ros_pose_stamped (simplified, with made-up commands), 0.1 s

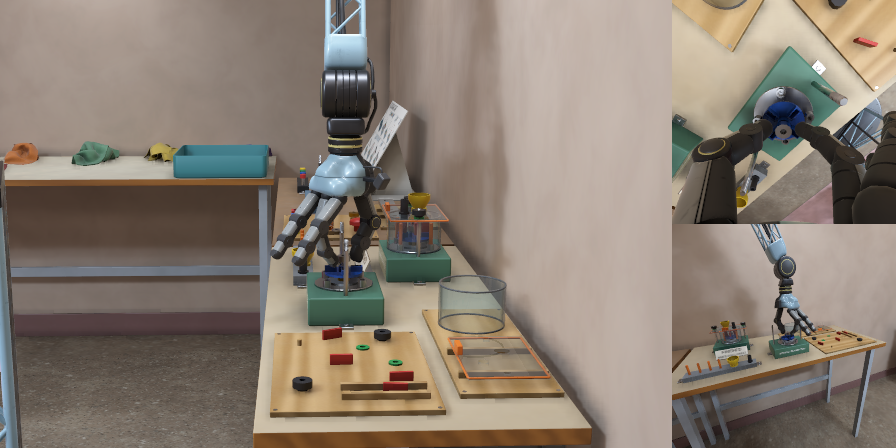R 531 -102 102, 0 0 -100, -93 -37 0, 30, tips 0 -28 176, 30 124 157, 0 25 178, -30 124 157. Camera 5 -1648 484, 31 93 -20, 95 -31 0
pose: {position: {x: 0.5314, y: -0.1019, z: 0.1016}, orientation: {x: 0.827, y: -0.562, z: -0.001, w: 0.000}}
gripper: {position: 0.0299}
thumb: {thumb_x: 0.0000, thumb_y: -0.0278, thumb_z: 0.1758}
index: {index_x: 0.0303, index_y: 0.1241, index_z: 0.1572}
middle: {middle_x: 0.0000, middle_y: 0.0254, middle_z: 0.1784}
ring: {ring_x: -0.0303, ring_y: 0.1243, ring_z: 0.1572}

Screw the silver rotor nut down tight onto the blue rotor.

pose: {position: {x: 0.5303, y: -0.1002, z: 0.1014}, orientation: {x: 0.826, y: -0.564, z: -0.001, w: 0.000}}
gripper: {position: 0.0270}
thumb: {thumb_x: 0.0000, thumb_y: -0.0258, thumb_z: 0.1757}
index: {index_x: 0.0303, index_y: 0.1235, index_z: 0.1576}
middle: {middle_x: 0.0000, middle_y: 0.0224, middle_z: 0.1784}
